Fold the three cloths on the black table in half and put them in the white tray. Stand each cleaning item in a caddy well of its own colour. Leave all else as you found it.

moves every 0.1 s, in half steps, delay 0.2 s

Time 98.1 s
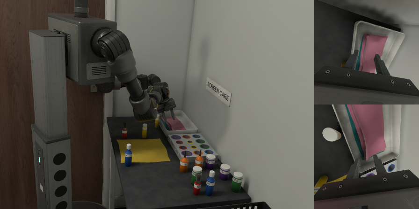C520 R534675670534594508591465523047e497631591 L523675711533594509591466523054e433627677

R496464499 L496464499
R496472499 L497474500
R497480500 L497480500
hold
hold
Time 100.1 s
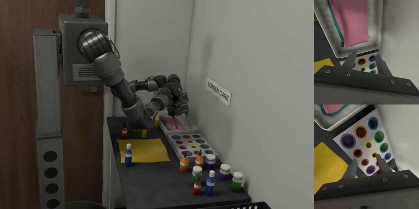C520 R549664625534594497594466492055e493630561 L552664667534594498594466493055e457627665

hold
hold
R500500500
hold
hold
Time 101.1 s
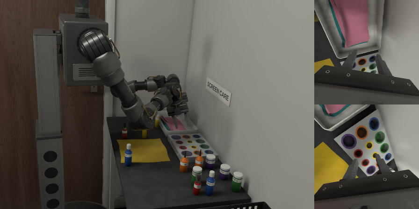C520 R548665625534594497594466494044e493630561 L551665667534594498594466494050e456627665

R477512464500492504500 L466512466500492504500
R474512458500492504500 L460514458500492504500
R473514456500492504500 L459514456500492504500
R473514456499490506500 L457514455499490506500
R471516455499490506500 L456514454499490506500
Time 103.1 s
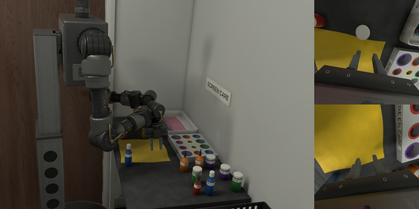C520 R513684591509600501598491519035e455644537 L504684633508600502598491519035e430640661

R469518491497498505500 L467518491499498506500
R473518491497498505500 L470518492499498506500
R475518492499500506500 L474518494497500505500
R478516494499500506500 L478516494498500504500
R484516497 L485516495499500502500
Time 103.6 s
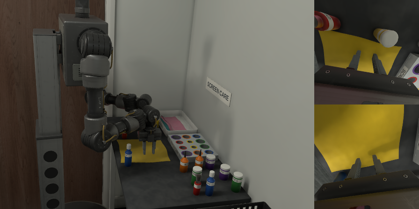C520 R504689589503600501598497521035e448644535 L495689631502600501598498521035e424642661

R490516497 L490516497501500503500
R496514498 L496514500
R500512500 L500512500
R499510502 L500510500
R499508502 L500508500
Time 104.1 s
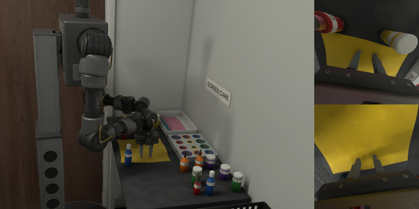C520 R501694588500600500598500521035e445644535 L492694630500600500598500521035e421642660

R500508500 L500508500
R500508500 L500506500
L500506500
hold
hold
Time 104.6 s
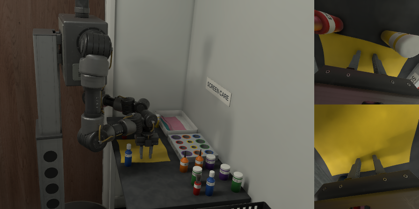C520 R501695588500600500598500521035e444644536 L492695630500600500598500521035e421642659

R500504500499500502496 L500506500500500500496
hold
R500504500500500500496
hold
hold
hold
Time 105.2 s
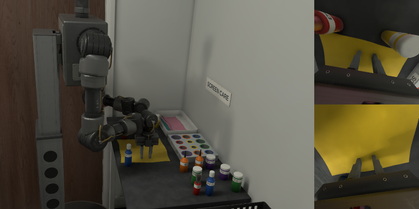C520 R501695588500600500598500521032e445644536 L492695630500600500598500521032e421642659

R500504500500500500495 L500506500500500500494
hold
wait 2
R500504500500500500495 L502506501500500500496
L502506501500500500496
hold
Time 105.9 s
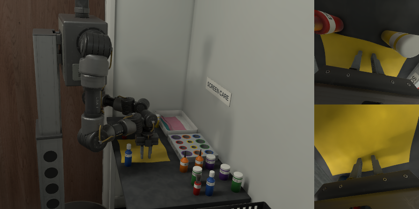C520 R501695588500600500598500521024e444644536 L492695630500600500598500521024e421642659

hold
R501504498500500500495 L502506501500500500494
hold
hold
hold
R502504501499500502496 L500506500500500500495
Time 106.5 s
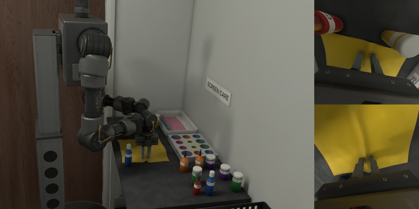C520 R501695588500600500598500521019e444644536 L492695630500600500598500521019e421642659

hold
R500504500500500500500
hold
hold
R500504500500500500492 L500506500500498500492
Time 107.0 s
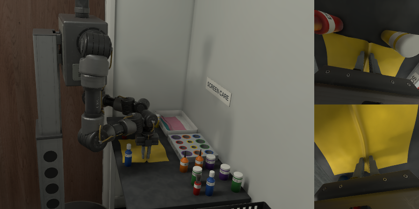C520 R501695588500600500598500521015e444644536 L492695630500600500598500521015e421642659

R500504500500500500492 L500506500500498500492
R501504498500500500495 L502506501500500500500
hold
hold
hold
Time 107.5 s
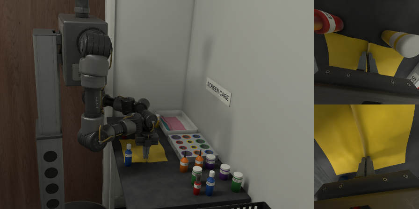C520 R501695588500600500598500521002e444644536 L492695630500600500598500521006e421642659

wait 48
R501500498 L502502501
R501488498e505484498 L502490501e496484498
R502470501e505466498 L500470500500500500495e496466498
R500454500e504456500 L500454500e498456499
R498446499e504456497 L497446501e501456503
R500450500e503456499 L497448501e501456503
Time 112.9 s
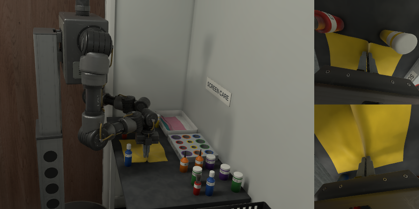C520 R501692588500600500598500521002e445641535 L492692630500600500598500521004e420639659

R502458501e501458503 L500458500e500458500
R502460501e499458502 L502462501e501458498
R500462500e499458502 L500462500e501458498
R498468499e496458503 L500468500e499458497
R498484499e496472503 L500484500e497472496
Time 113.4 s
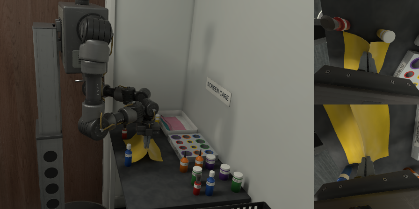C520 R501679588500600500598500521002e445629535 L492679630500600500598500521002e420628659

Re499490502 L500496500e499490497
hold
hold
hold
R500490500 L500490500
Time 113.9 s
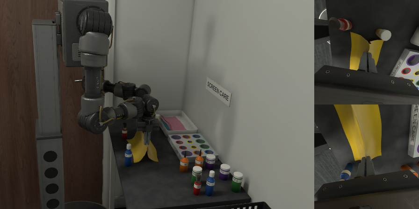C520 R501675588500600500598500521002e445623535 L492675630500600500598500521002e420622659

R503480499501500498500 L501480498501500498500
R504472500500500496500 L503470499502500496500
R507464499500500496500 L506464501500500496500
R509458500501500494500 L509458500501500494500
R513452502503500495500 L511454501501500494500
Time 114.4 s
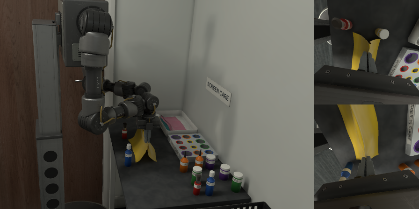C520 R501671588502600500598498521002e446623534 L492671630502600501598498521002e421622660

R519454502501500494500 L519454502502500492500
R526458506502500492500 L527458504502500492500
R534466508503500490500 L534466508503500493500
R540472508503500490500 L540470508503500490500
R544472510503500490500 L544472510503500490500
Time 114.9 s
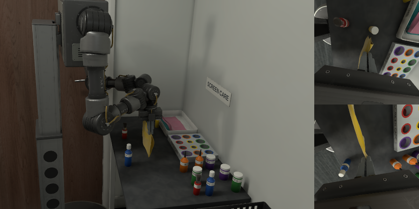C520 R506660589508600502597491521002e452623531 L497660630508600502597491521002e425621664

R542474509502500492500 L544474510503500490500
R541474511503500490500 L541474511503500490500
R543474512503500490500 L542474514501500489500
R541476516503500490500 L541476516501500489500
R540478519503502490500 L541478520503502490500
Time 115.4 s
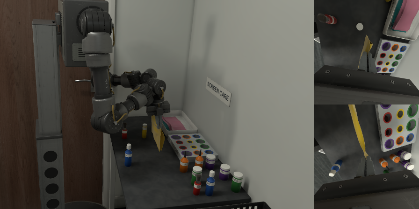C520 R517652591517599504596483521002e459622534 L508652633517598504596483520002e433618666

R539480525500502491500 L541480526502502492500
R536482531502502492500 L539482530502502492500
R530484535502502492500 L536486535502502492500
R526486537501502494500 L534488541502502492500
R525490541501504494500 L528490543501504494500
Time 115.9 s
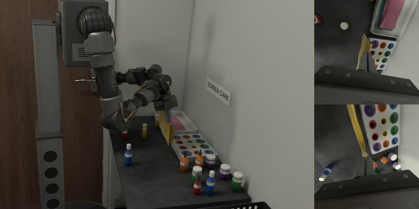C520 R528646597525597505595475519002e469621538 L519646638525597505595475519002e438616667

R523492544503504495500 L527492544503504495500
R520494545503504495500 L527494546503504495500
R518494544501504494500 L525496545501504494500
R519494543501504494500 L525496545500504496500
R520494545502504496500 L525494545500504496500
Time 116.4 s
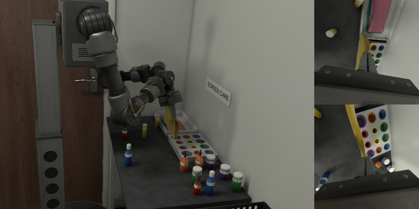C520 R535644608530595505594469516002e478618545 L528644650530595505594469515002e440616668

R520494545502504496500 L525494545501504494500
R518494544500504496500 L525496545503504495500
R518494544501504494500 L526494548503504495500
R520494545503504495500 L527494546501502494500
R518494544502504496500 L525496545500502496500
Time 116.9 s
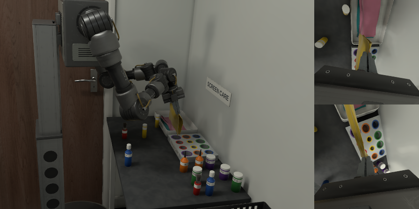C520 R540643620535594503593465512002e486614553 L534643662535594504593465512002e442615668

R518494544500504496500 L525494545502504496500
R520494545501504494500 L525494545503504495500
R518496544503502495500 L525494545501504494500
R518494544503502495500 L525494545501504494500
R519494543500504496500 L526494544501504494500
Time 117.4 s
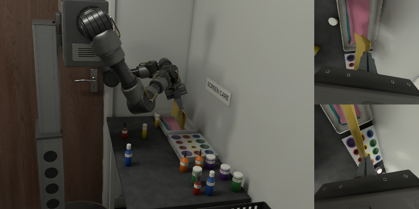C520 R546641632539592503592461508002e493609562 L542641675539592503592461508002e446613668

R517494539500504496500 L521494539502504496500
R515496534502502496500 L518496536502502496500
R509496527502502496500 L514496527502502496500
R507498517 L510498516
R503498508 L505496509
